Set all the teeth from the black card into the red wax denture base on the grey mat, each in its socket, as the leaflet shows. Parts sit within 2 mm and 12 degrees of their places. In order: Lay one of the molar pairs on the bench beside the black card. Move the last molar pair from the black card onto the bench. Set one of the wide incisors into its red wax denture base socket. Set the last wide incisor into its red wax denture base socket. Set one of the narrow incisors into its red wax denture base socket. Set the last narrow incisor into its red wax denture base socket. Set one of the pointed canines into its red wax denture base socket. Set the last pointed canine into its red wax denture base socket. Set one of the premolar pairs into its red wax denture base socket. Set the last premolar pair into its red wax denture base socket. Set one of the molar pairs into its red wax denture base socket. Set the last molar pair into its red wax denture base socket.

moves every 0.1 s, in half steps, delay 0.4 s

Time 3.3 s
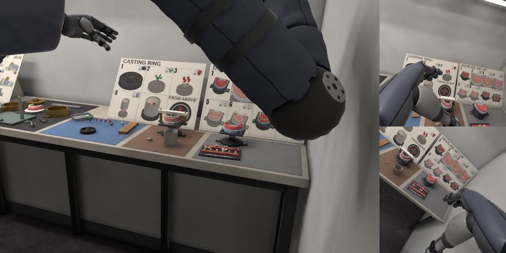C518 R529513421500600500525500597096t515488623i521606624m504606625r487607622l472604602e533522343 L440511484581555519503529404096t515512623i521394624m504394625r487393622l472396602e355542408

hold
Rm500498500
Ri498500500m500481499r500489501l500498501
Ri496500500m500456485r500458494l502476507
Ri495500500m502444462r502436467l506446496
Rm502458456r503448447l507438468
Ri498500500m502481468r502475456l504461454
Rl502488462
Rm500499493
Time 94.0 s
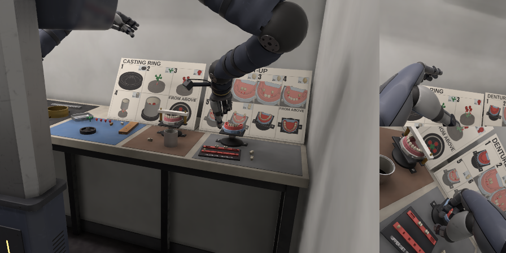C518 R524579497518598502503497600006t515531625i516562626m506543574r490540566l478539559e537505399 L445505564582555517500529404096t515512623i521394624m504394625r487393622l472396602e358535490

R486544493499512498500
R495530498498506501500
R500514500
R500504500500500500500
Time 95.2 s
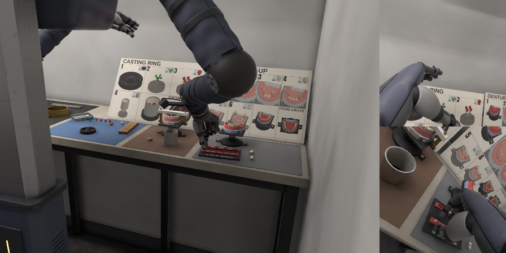C518 R515594490518598494531500595006t515531625i516562626m506543574r490540566l478539559e518521395 L445505564582555517500529404096t515512623i521394624m504394625r487393622l472396602e358535490

hold
hold
Rt500506500i500495500
hold
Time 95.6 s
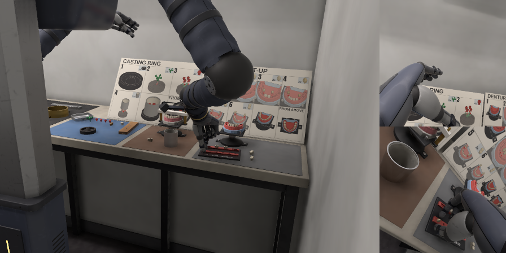C518 R515597490518598494531500595006t515531625i516562626m506543574r490540566l478539559e516522396 L445505564582555517500529404096t515512623i521394624m504394625r487393622l472396602e358535490

Rt500506500i500494500
Rt500506500i501494500
Rt500505500i500499500
Rt500502499i501497499
Rt500505497i501493497m500500498r500500499l501500499
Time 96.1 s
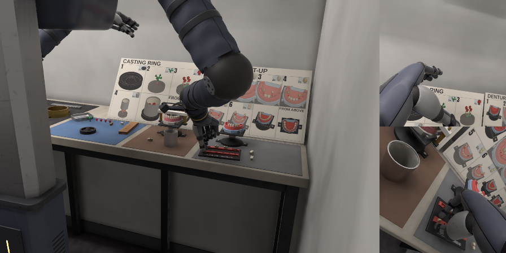C518 R515597490518598494531500595000t515536625i516558626m506543574r490540566l478539559e516522396 L445505564582555517500529404096t515512623i521394624m504394625r487393622l472396602e358535490

Ri501492497m500500497r500500497l501500497
Rt501506498i501492498m500500497
Rm500500497r500500497
Ri501494498m500500497r500500497l500500498
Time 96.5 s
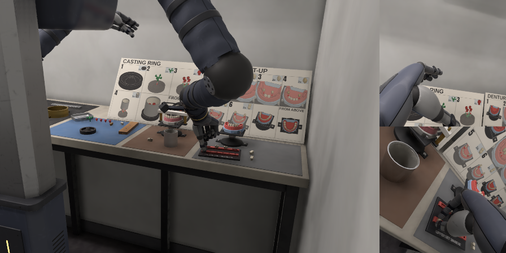C518 R515597490518598494531500595000t515539625i516557626m506543574r490540566l478539559e516522396 L445505564582555517500529404096t515512623i521394624m504394625r487393622l472396602e358535490

Ri501494498m500500497l500500498
Rm500500497r500501498
Rr500501498l500501498
R500498500
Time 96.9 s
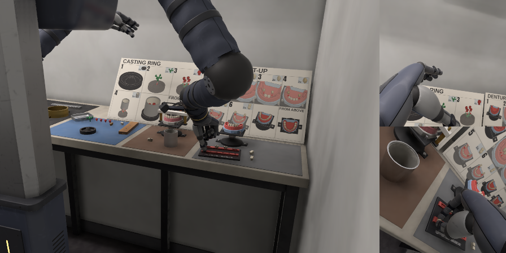C518 R515597490518598494531500595000t515539624i516555626m507543571r490540562l479539557e517522396 L445505564582555517500529404096t515512623i521394624m504394625r487393622l472396602e358535490

R500494500
R500490500
R503476501500504500500
R504458505502508499500
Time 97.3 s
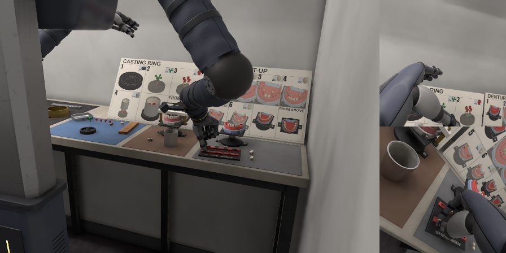C518 R515597490518598494531500595000t515539624i516555626m507543567r490541560l479540554e517522396 L445505564582555517500529404096t515512623i521394624m504394625r487393622l472396602e358535490

R509448509502516499500e506500504
R514446516502528499500e495512513
R519450524502534499500
R521460528502536499500
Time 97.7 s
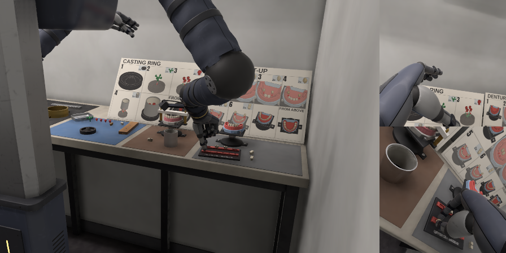C518 R516593490518598494533500594000t515539624i516555626m507543567r490541559l479540553e517521395 L445505564582555517500529404096t515512623i521394624m504394625r487393622l472396602e358535490

R524470529501536497500
R526476528501536497500
R526480530501536497500
R526484530501534497500
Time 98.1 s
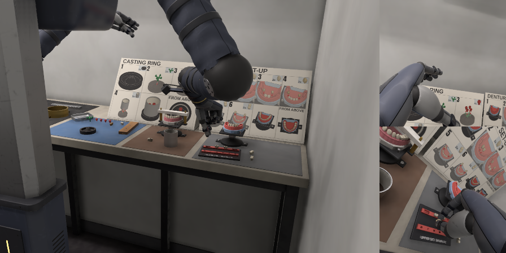C518 R520581495517598492555498583000t515539624i516555626m507543567r490541559l479540553e514525399 L445504564582555517500529404096t515512623i521394624m504394625r487393622l472396602e358535490

R527488532502534499500
R531490535502536499500
R532494538501536497500
R536498541501536497500e489512575
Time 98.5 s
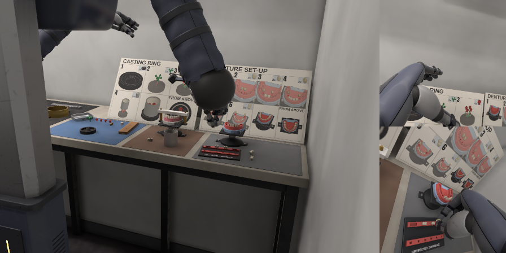C518 R524577501515598489573496568000t515539624i516555626m507543567r490541559l479540553e508532410 L445505564582555517500529404096t515512623i521394624m504394625r487393622l472396602e358535490

R535504539501530497500
R531512535499520498500
R521514523499512498500
R512510512
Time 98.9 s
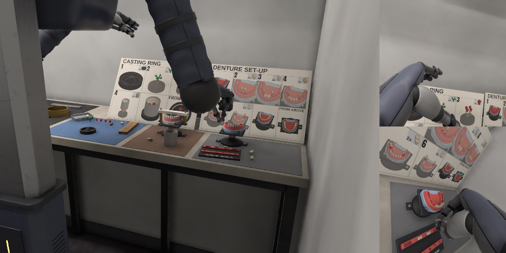C518 R531575508513598486589495545000t515539624i516555626m507543567r490541559l479540553e504536425 L445505564582555517501529404096t515512623i521394624m504394625r487393622l472396602e358535490

R504504505502502499500
hold
hold
hold
